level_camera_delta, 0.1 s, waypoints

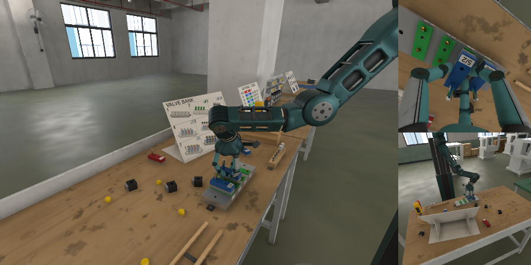R 109 414 622, 3 100 3, -57 4 -82, 27, tips 0 -34 153, 13 8 151, -14 8 151. Base. Camera 493, 0 38 93, 100 -1 0

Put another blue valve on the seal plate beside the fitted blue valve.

R500499500500500501485t500513496i498492497m502493497 B500500501
